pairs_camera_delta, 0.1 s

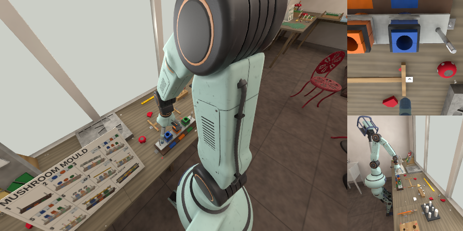R -40 83 677, -1 63 77, -97 18 -16, 142, tips 0 -82 147, 70 41 147, -70 41 147. Base. Camera 725, 0 -63 -78

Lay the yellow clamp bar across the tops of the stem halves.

position x=+0 y=-1 z=-1 grip=-2 thumb thumb_x=+0 thumb_y=+6 thumb_z=+0 index index_x=-5 index_y=-3 index_z=+0 middle middle_x=+4 middle_y=-3 middle_z=+0 | base forward=+0 left=+0 turn_left=+0.0
